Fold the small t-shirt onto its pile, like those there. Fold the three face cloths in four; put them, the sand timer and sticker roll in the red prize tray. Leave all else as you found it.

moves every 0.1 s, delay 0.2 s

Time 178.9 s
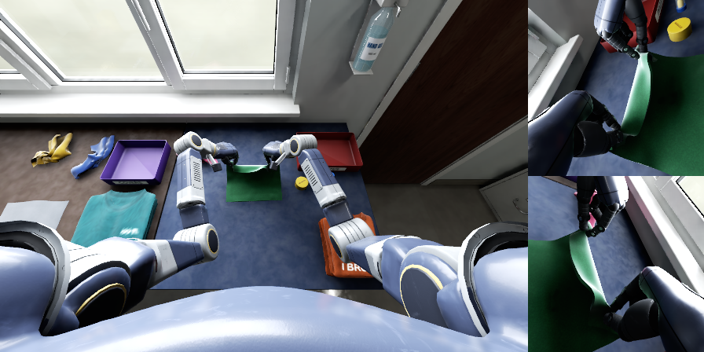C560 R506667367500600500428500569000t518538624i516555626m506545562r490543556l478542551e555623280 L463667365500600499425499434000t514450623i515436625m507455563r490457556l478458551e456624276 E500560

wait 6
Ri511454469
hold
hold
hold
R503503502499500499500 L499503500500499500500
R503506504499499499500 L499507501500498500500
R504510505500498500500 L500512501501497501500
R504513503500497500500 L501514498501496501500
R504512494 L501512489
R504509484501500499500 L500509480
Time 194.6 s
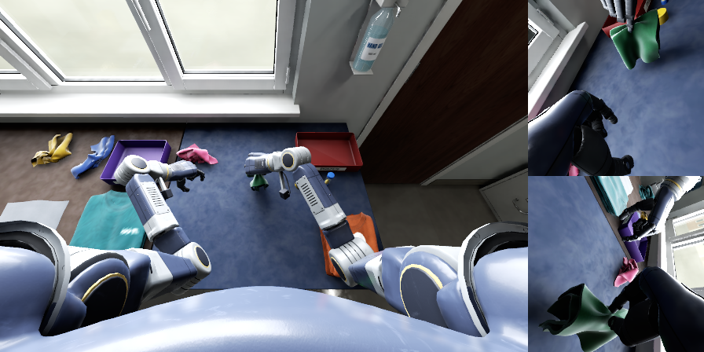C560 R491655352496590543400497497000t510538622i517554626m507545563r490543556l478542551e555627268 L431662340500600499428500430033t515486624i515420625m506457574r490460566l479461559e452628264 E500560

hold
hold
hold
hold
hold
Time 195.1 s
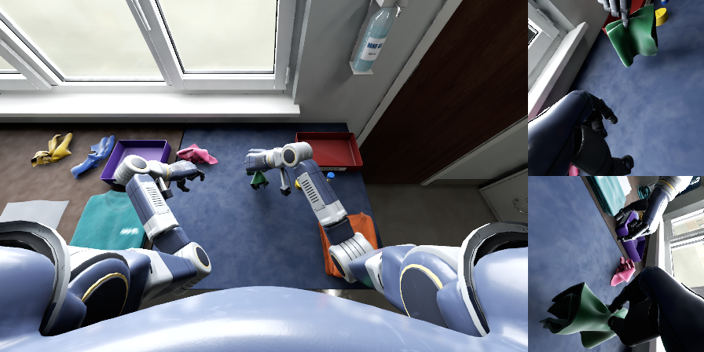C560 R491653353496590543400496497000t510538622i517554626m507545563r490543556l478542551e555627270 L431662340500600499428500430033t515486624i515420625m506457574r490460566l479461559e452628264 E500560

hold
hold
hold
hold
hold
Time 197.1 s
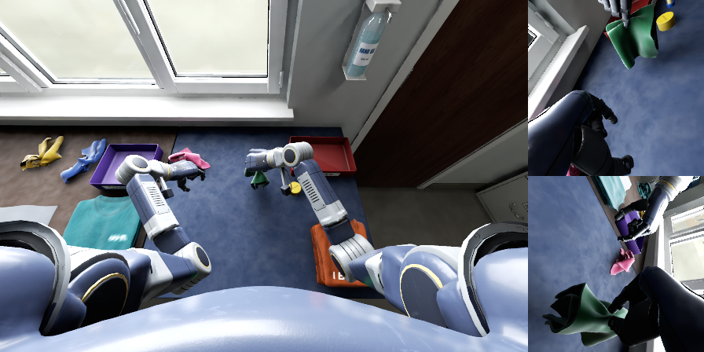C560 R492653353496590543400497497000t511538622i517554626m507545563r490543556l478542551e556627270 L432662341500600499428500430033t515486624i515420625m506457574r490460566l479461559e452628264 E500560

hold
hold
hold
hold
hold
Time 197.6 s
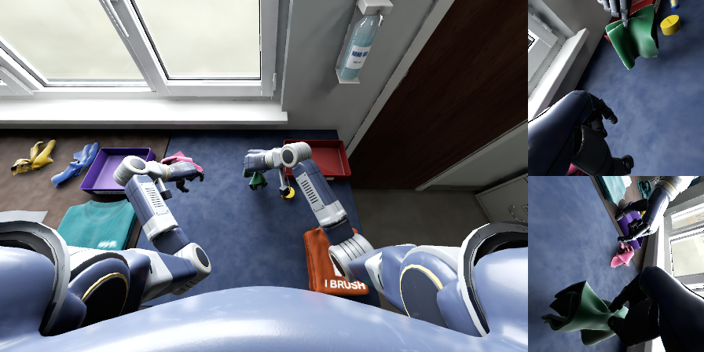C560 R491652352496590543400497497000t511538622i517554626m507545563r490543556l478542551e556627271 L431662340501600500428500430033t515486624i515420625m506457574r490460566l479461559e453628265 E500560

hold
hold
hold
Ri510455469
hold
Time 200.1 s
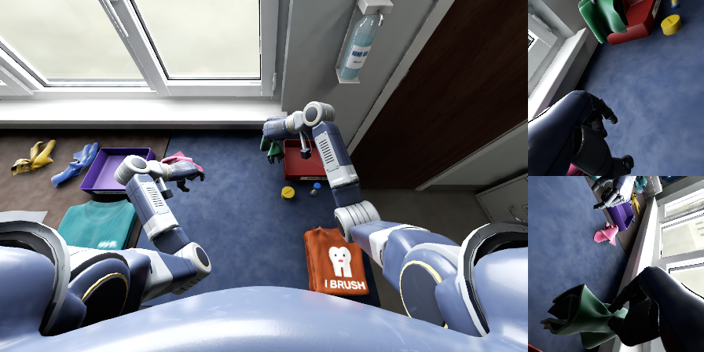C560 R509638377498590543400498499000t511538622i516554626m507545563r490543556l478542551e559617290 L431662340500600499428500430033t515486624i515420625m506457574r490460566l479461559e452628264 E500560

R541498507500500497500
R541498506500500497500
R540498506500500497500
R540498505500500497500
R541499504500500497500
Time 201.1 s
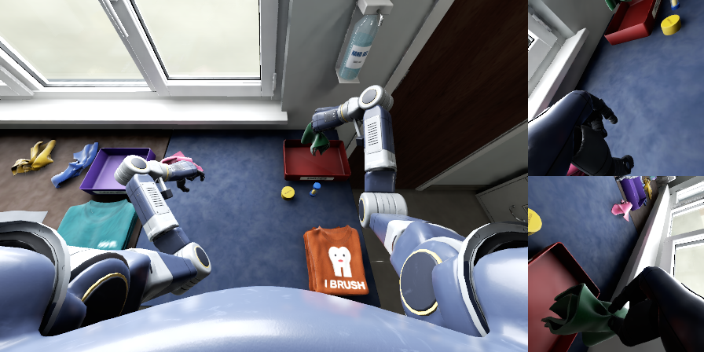C560 R554637385507590544400508499000t511538623i516554626m507545563r490543556l478542551e573611295 L431662340500600499428500430033t515486624i515420625m506457574r490460566l479461559e451628264 E500560

R541498500500501497500
R540500499500500496500
R540501499500500495500
R540501499500500494500
R540501499500500494500
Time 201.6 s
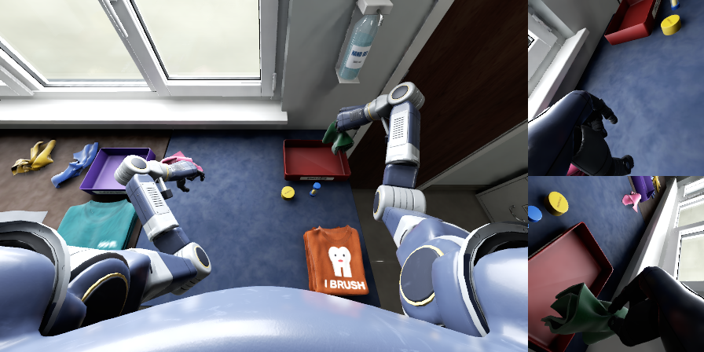C560 R577637386512589544401513500000t511538623i517554626m507545563r490543556l478542551e580606297 L431662340500600499428500430033t515486624i515420625m506457574r490460566l479461559e451628264 E500560

R540502499500500494500t510539478
R540504499500500494500
R539506499500500493500
R537509499500500492500
R527519499500500491500
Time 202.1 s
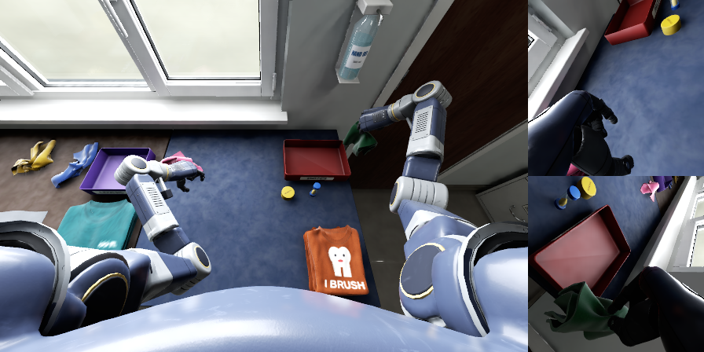C560 R600638387521588543403523499000t511537623i517554626m507545563r490543556l478542551e588599299 L431662340500600499428500430033t515486624i515420625m506457574r490460566l479461559e451628264 E500560

R516529498500500489500
R507537498501500489500i510455470
R500539499501500490500
R489534499500500491500
R477526499500500492500i510455469
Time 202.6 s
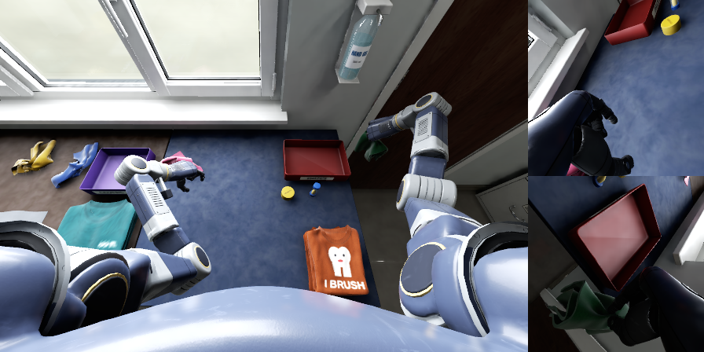C560 R613651386535583544408539499000t511537623i517553626m507545563r490543556l478542551e589598298 L431662340500600499428500430033t515486624i515420625m506457574r490460566l479461559e451628264 E500560

R466518499501500493500
R460512499501500494500e486517490
R458510498500500496500e487513492
R459509498500500497500
R464508499
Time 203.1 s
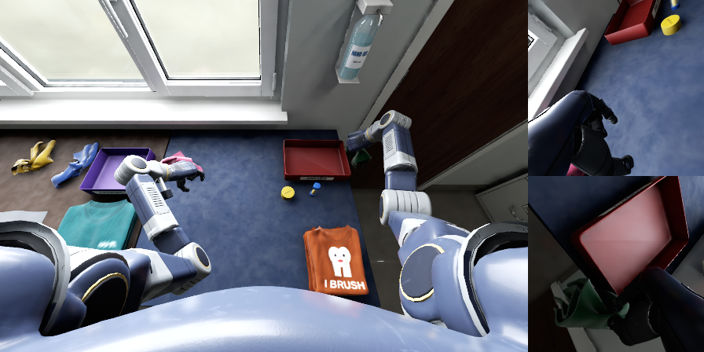C560 R601665387547577544415552500000t511537623i517553626m507545563r490543556l478542551e582608294 L431662340500600499428500430033t515486624i515420625m506457574r490460566l479461559e451628264 E500560

R471506500
R479504499
R484503498
hold
R498499499
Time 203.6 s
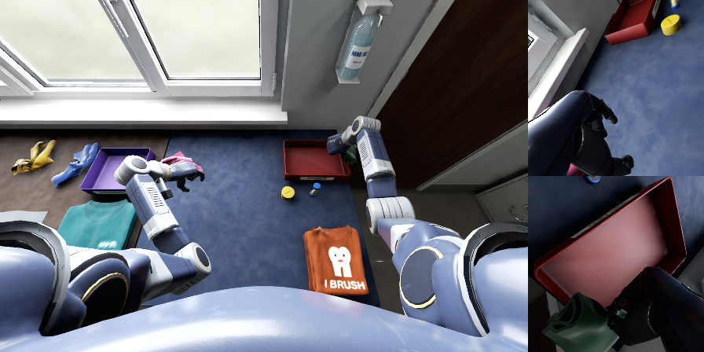C560 R583669386549576544416554500000t511537623i517553626m507545563r490543556l478542551e576612292 L431662340500600499428500430033t515486624i515420625m506457574r490460566l479461559e451628264 E500560

hold
hold
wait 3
R497501499
R494503500500500499500
R490505500500500498500
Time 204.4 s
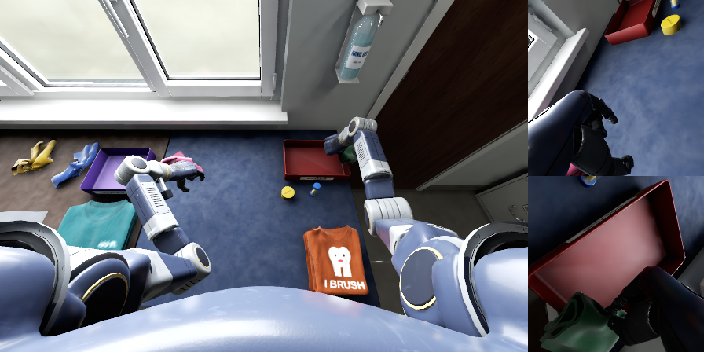C560 R581670386548576544416554500000t511537623i517553626m507545563r490543556l478542551e575613292 L431662340500600499428500430033t515486624i515420625m506457574r490460566l479461559e451628264 E500560

R487507500500500498500
R484509499500500498500
R482511499500500497500
R482512499
R482512499
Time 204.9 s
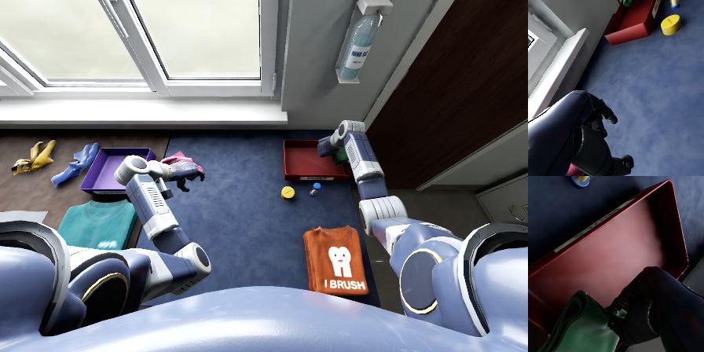C560 R575674387551574543418557500000t511537623i517553626m507545563r490543556l478542551e573613292 L431662340500600499428500430033t515486624i515420625m506457574r490460566l479461559e451628264 E500560

R482512500
R482512499
R484510499
R487508499
R491505499
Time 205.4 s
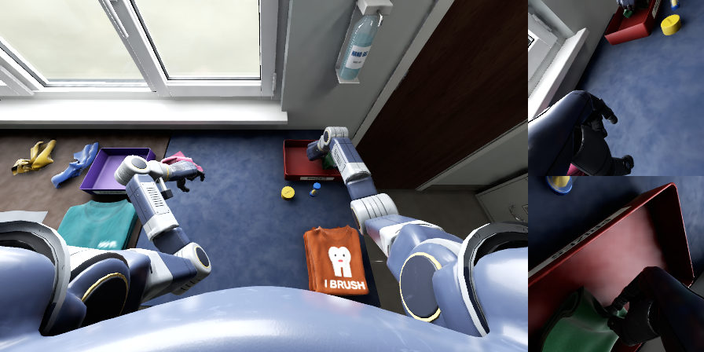C560 R565681387552574543418558500000t511537623i517553626m507545563r490543556l478542551e568614293 L431662340500600499428500430033t515486624i515420625m506457574r490460566l479461559e451628264 E500560

R494504499
R497502499
hold
hold
R498499498500500499500t509539479i510456470
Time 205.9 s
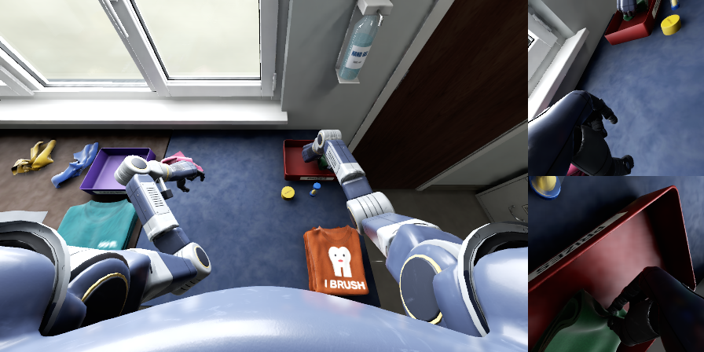C560 R561684387552574543418558500000t511537623i517553626m507545563r490543556l478542551e566614294 L431662340500600499428500430033t515486624i515420625m506457574r490460566l479461559e451628264 E500560

R497498498t507528487i506468482m500499503r500499502l500499501
Rt505506498i501494496m500498507r500498507l501497503
Rt504490501i499515500m500499507r500498506l501498507
Rt504487501i498517499m500499508
Rt504486501i498517499m500500506r500500502
Rt502489500i499509499m500499503r500500502l500500502
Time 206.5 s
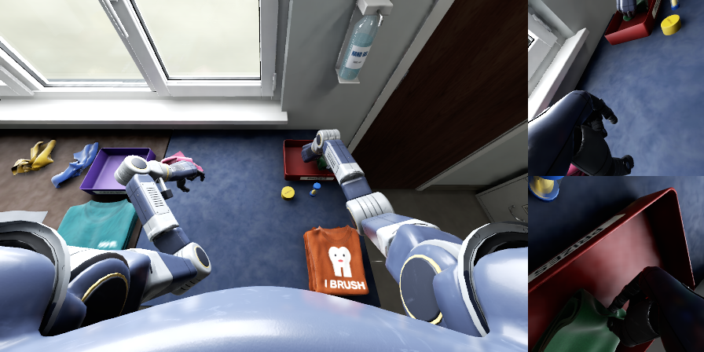C560 R561684387553573543419558500000t512535623i516556626m507544568r490541561l479539554e566614294 L431662340500600499428500430033t515486624i515420625m506457574r490460566l479461559e451628264 E500560

Rt501496500i500501500m499500502r500500502l500500502
Rt500501500r500500502
Rt499503501r500500502
hold
hold
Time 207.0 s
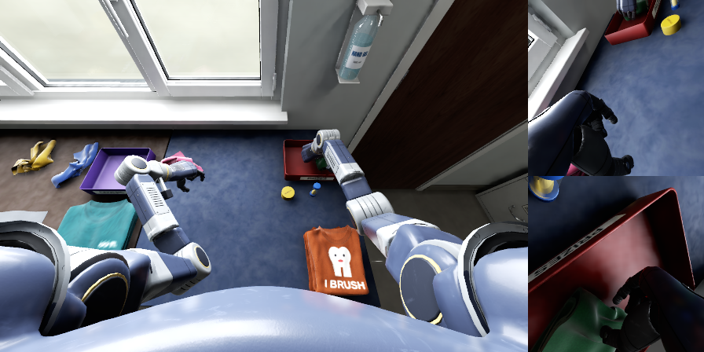C560 R561684387553573543419558500020t516521624i515571625m506543574r490540564l479539559e566614294 L431662340500600499428500430033t515486624i515420625m506457574r490460566l479461559e451628264 E500560

Rt500501500
R499498498t500494499i500506500
R496493497t500490499i500510500
R491487495t500490500
R486481493501500500500
R483475491501500502500
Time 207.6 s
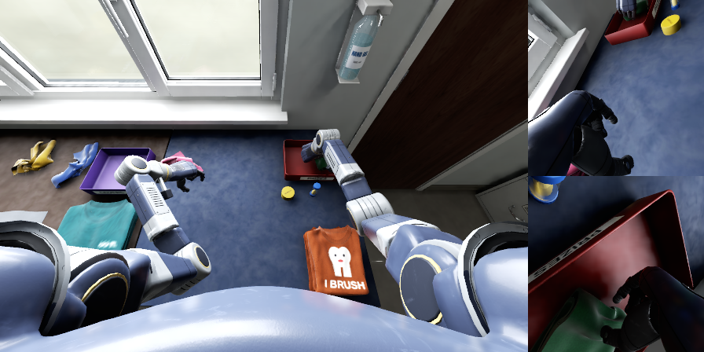C560 R560682386553573543419558500025t515519624i515575625m506543574r490540566l479539560e566614293 L431662340500600499428500430033t515486624i515420625m506457574r490460566l479461559e451628264 E500560

R479468488500500506500
R476464486500500510500
R475462485500500512500
R475463484499500513500
R474466483499500514500
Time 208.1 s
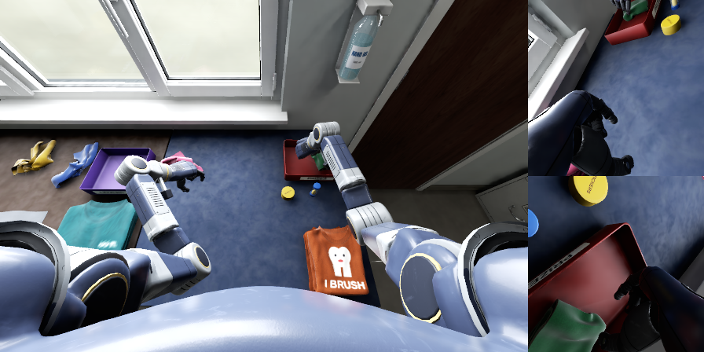C560 R549668381546577544414551500034t515513625i515580625m506543575r490540566l479539560e566618288 L431662340500600499428500430033t515486624i515420625m506457574r490460566l479461559e451628264 E500560

R473472482500502515500
R472483482499505513500
R472493483497508511500
R474497483496511509500
R475499484495513508500
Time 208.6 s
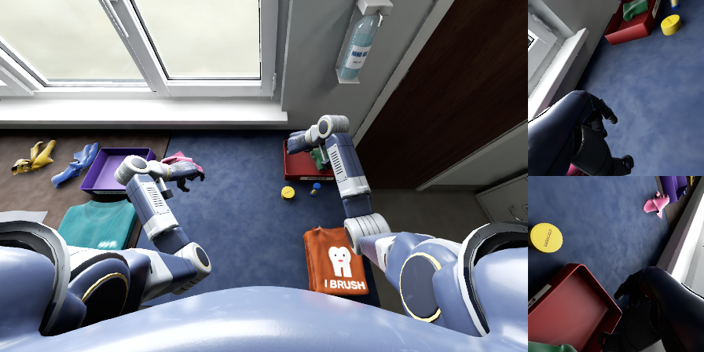C560 R534652372526587543404528503034t515513625i515580625m506543575r490540566l479539560e564621283 L431662340500600499428500430033t515486624i515420625m506457574r490460566l479461559e451628264 E500560

R475499484495514508500
R475499483495514508500
R476499483495514507500
R476499483495514507500
R477499483496514508500
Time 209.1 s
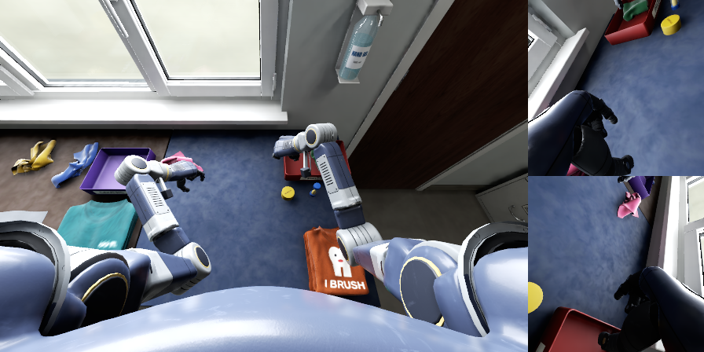C560 R520652363521594529404513525034t515513625i515580625m506543575r490540566l479539560e559624277 L431662340500600499428500430033t515486624i515420625m506457574r490460566l479461559e451628264 E500560

R478499483496514508500
R479500483495513507500
R480500484495513507500
R483499486496511506500
R487499488497509505500
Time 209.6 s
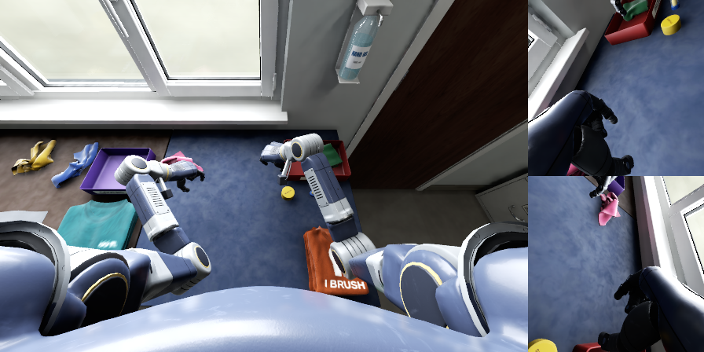C560 R507652354513598515413504548034t515513625i515580625m506543575r490540566l479539560e556626271 L431662340500600499428500430033t515486624i515420625m506457574r490460566l479461559e451628264 E500560

R491499491498507504500
R494500494499505503500
R497500496
hold
hold
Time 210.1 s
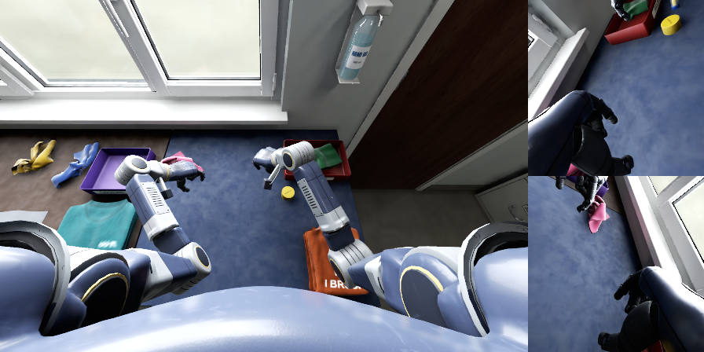C560 R500652348506599509421500562034t515513625i515580625m506543575r490540566l479539560e554627267 L431662340500600499428500430033t515486624i515420625m506457574r490460566l479461559e451628264 E500560

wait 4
R501499499
hold
hold
R504500497499501500500 L498499505500498500500
R507500494 L496500512500496500500
R510500491499502501500 L494501519501493500500
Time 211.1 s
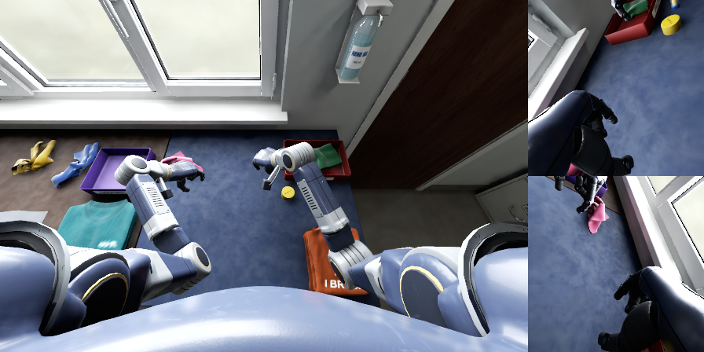C560 R500652348506599508422500562034t515513625i515580625m506543575r490540566l479539560e554627266 L431662340500600499429500430033t515486624i515420625m506457574r490460566l479461559e451628264 E500560

R513499488499503502500 L492503524501491500500
R517499485499504502500 L490506530501488500500
R520499482498505501500 L489510534501486500500
R521500481498506501500 L489514534502485500500
R521500482498505502500 L490516532502485500500
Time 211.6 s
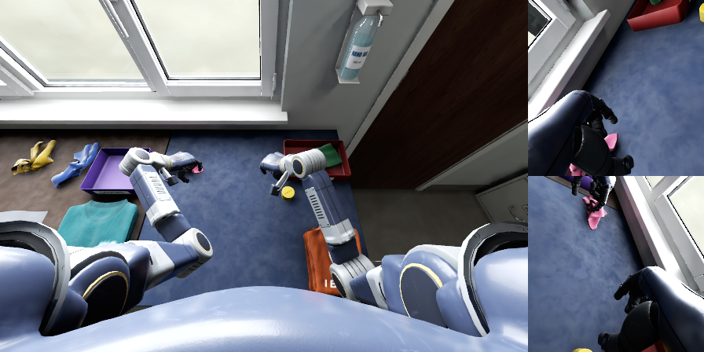C560 R507652342504600506425499567034t515513625i515580625m506543575r490540566l479539560e554629259 L427664354501600500441501419033t515486624i515420625m506457574r490460566l479461559e452626273 E500560

R521500482497505502500 L492519529502485500500
R520499482497505501500 L493521526502486500500
R518500484498504501500 L495523521501491501500
R515500487499503501500 L496523515
R511500490499503501500 L498519510
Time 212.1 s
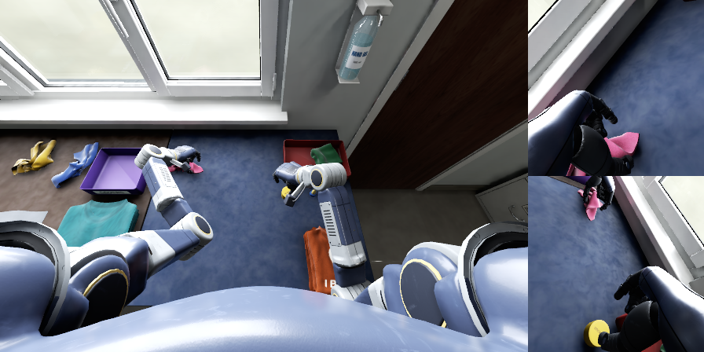C560 R518652332501600501432500574034t515513625i515580625m506543575r490540566l479539560e553629245 L422675371502600502465503407033t515486624i515420625m506457574r490460566l479461559e451622282 E500560

R507499492 L499514506
R504499495499501500500 L500507502501500500500
R502500498
L500499499
hold
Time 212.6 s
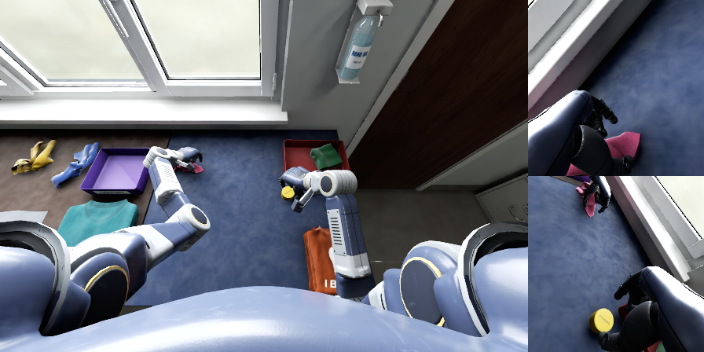C560 R522652328500600500435500576034t515513625i515580625m506543575r490540566l479539560e551628239 L421683375501600503466503406033t515486624i515420625m506457574r490460566l479461559e449620287 E500560

hold
L500501499
L500504499
L500508499
L500511499
L501509499
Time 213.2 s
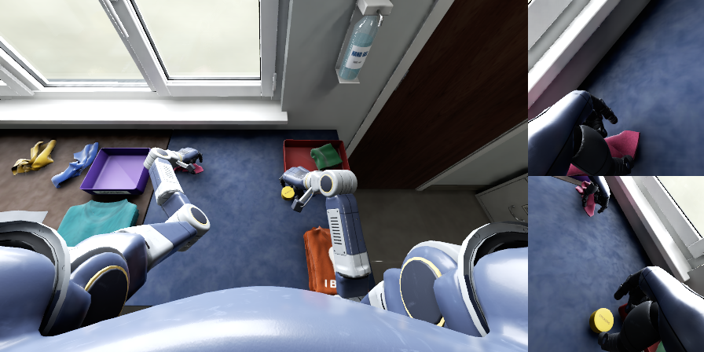C560 R522652328500600500435500576034t515513625i515580625m506543575r490540566l479539560e551628239 L420684375501600503466503406033t515486624i515420625m506457574r490460566l479461559e449620287 E500560

L501505500
hold
L500500499
L500499499500499500500
hold
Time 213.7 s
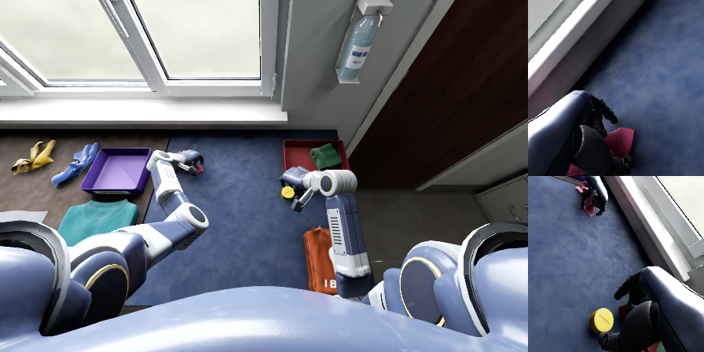C560 R522652328500600500435500576034t515513625i515580625m506543575r490540566l479539560e551628239 L421688375501600503466503406033t515486624i515420625m506457574r490460566l479461559e448619288 E500560

hold
L501500498t500495500i500504500
L501500498500501500500t500494500i500505500
Li500505500
Lt500496500i500505500
Lt500497500i500505500
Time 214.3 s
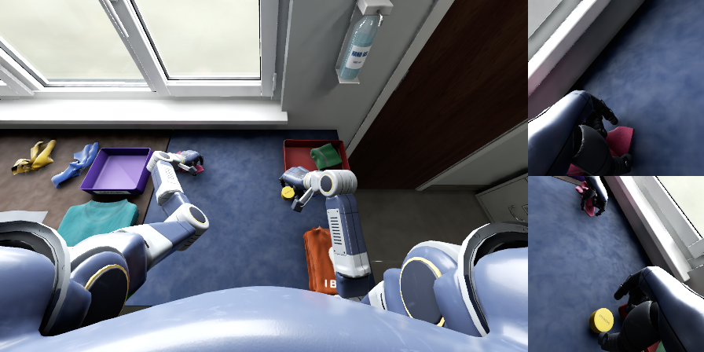C560 R522652328500600500435500576034t515513625i515580625m506543575r490540566l479539560e551628239 L421688375501600503466503406028t515483624i515423625m506457574r490460566l479461559e448620287 E500560

Lt500497500i500505500
Lt500497500i500505500
Lt500497500i500505500
Lt500497500i500505500
Lt500497500i500505500
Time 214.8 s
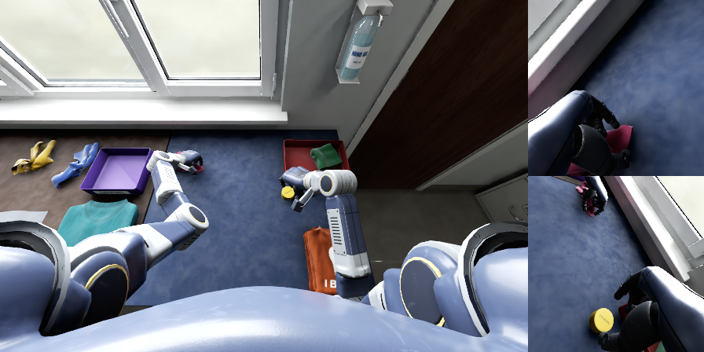C560 R522652328500600500435500576034t515513625i515580625m506543575r490540566l479539560e551628239 L421688375501600503466503406020t515478624i515430625m507457574r490460566l479461559e448620287 E500560

Lt499497500i500505500
Lt500496500i501505500
Lt500496500i501505500
Lt500496500i500505500
Lt500496500i500505500
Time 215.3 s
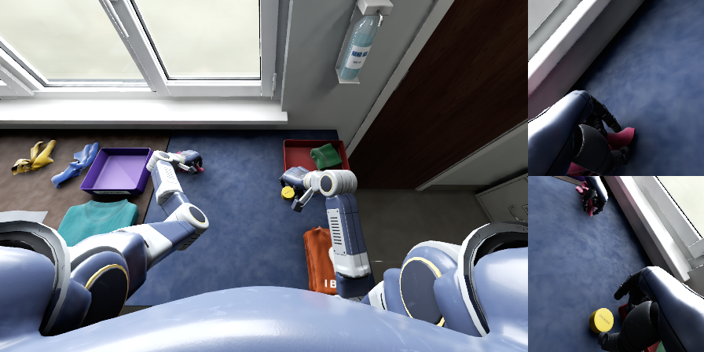C560 R522652328500600500435500576034t515513625i515580625m506543575r490540566l479539560e551628239 L421688375501600503466503406012t515474624i515437625m507457574r490460566l479461559e448620287 E500560

Lt500496500i500505500
Lt500496500i501505500
Lt500496500i501505500
Lt500496500i501506500
Lt500496500i501506499
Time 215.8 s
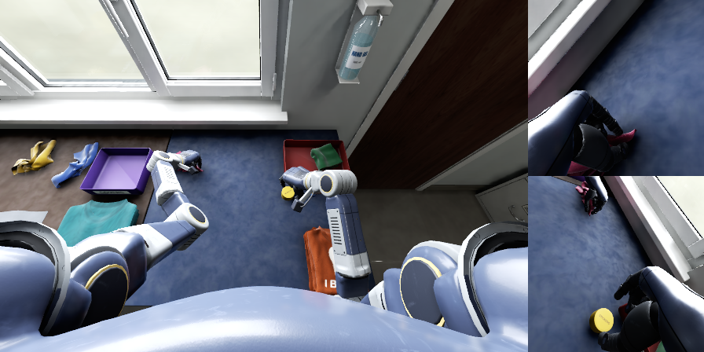C560 R522652328500600500435500576034t515513625i515580625m506543575r490540566l479539560e551628239 L421688375501600503466503406003t515468624i516444626m507457574r490460566l479461559e448620287 E500560

Lt500495500i501506499
Lt500494500i501506499
Lt500493499
Lt500495499i500504499
Lt502480493i503520492m500500499r500500499l500500499
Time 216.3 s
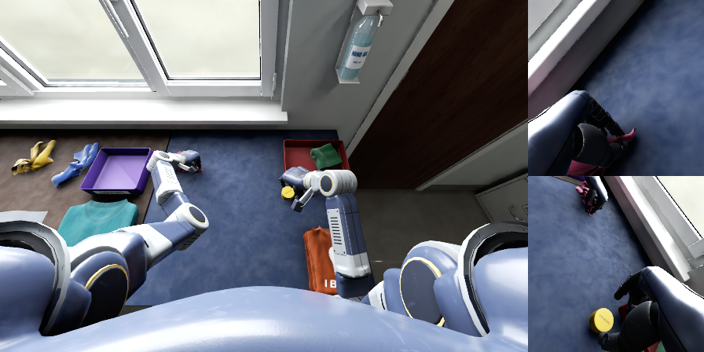C560 R522652328500600500435500576034t515513625i515580625m506543575r490540566l479539560e551628239 L421688375501600503466503406000t515466625i517447626m506457574r490460566l479461559e448620287 E500560

Lt504465483i506535481m500500497r500500497l500500497
Lt507455473i510543470
Lt507455473m500500497r500500497
Lt506455474m500500497r500500497l501499498
Lm500500497l501499498
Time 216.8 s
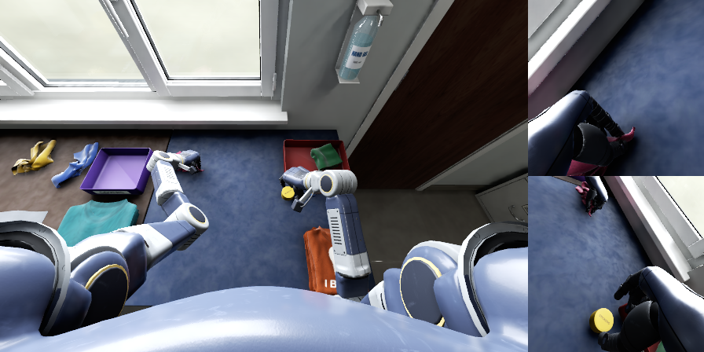C560 R522652328500600500435500576034t515513625i515580625m506543575r490540566l479539560e551628239 L421688375501600503466503406000t515464625i517450625m507457571r490460563l479461557e448620287 E500560

Li510542470m500500497r500500497l501499498
Lm500500497r500499497l500500498
L500498499m500500497l500500498
L500493499500500499500m500500497r500499497l500500498
L500487498500501497500l500499498
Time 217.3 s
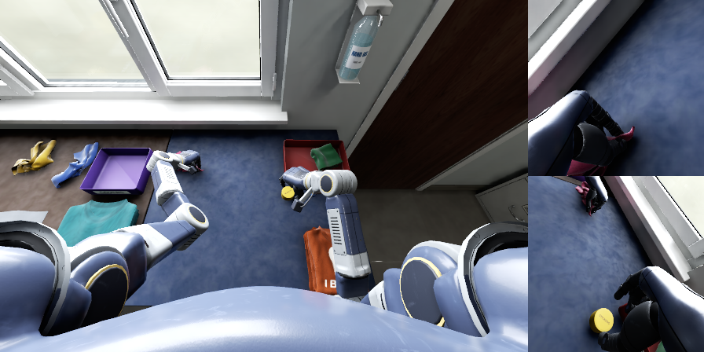C560 R522652328500600500435500576034t515513625i515580625m506543575r490540566l479539560e551628239 L421688375501600503466503406000t515462624i517449625m507457567r490460560l479460554e448620287 E500560

L500479498500502495500m500499498r500499498
L500473497500502494500l500499499e501497506
L501466496500502492500r500499499l500499499
L502461495500503490500m500499499r500498499
L503458494499504489500
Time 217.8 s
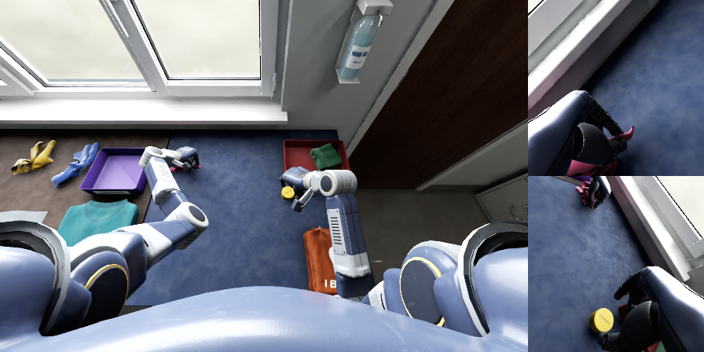C560 R522652328500600500435500576034t515513625i515580625m506543575r490540566l479539560e551628239 L421680374508600503464505407000t515462624i517449625m507456563r490458557l478459552e448619288 E500560

L504458493499505488500
L506459492499507488500
L509461490499509489500
L513462488500509489500
L515463487500508488500
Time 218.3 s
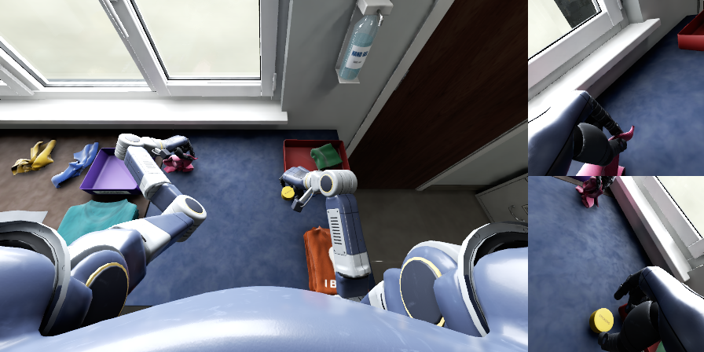C560 R522652328500600500435500576034t515513625i515580625m506543575r490540566l479539560e551628239 L423658371528596500458513410000t514462624i517449626m507455563r490457556l478458551e446616293 E500560

L516464486499508488500e501492511
L516464487499509489500
L517464488499509490500
L516463489499508490500
L514464490499508491500e492497504
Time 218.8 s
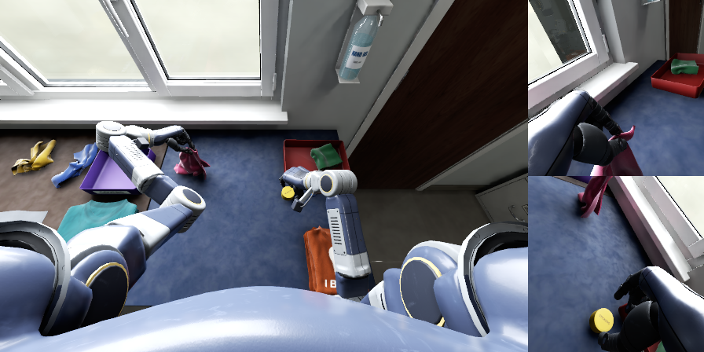C560 R522652328500600500435500576034t515513625i515580625m506543575r490540566l479539560e551628239 L432637364546588494448522418000t514462624i517449626m507455563r490457556l478458551e446613297 E500560

L514465491498508492500t507458475e477505493
L515465490498508492500e469508487
L516465490498508491500e471504489
L515468491498507492500e477500494
L513472493499505493500e484498498
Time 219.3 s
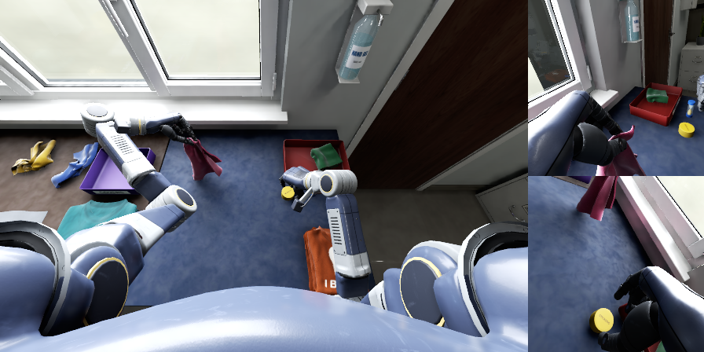C560 R522652328500600499435500576034t515513625i515580625m506543575r490540566l479539560e551628239 L440617359558580484440529426000t514462624i517449626m507455563r490457556l478458551e439613296 E500560

L510479494499504495500e489498500
L507485495499503496500e493498501
L504491497e496498501
L502496498500501499500
hold
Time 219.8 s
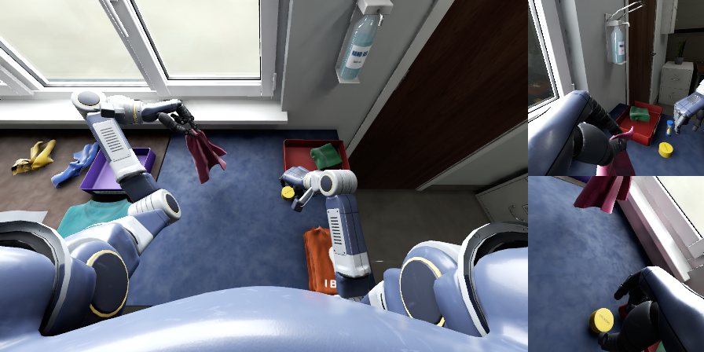C560 R522652328500600499435500576034t515513625i515580625m506543575r490540566l479539560e551628239 L447604355564573476436534431000t514462624i517449626m507455563r490457556l478458551e431613294 E500560

L501500499
hold
hold
hold
L501499499
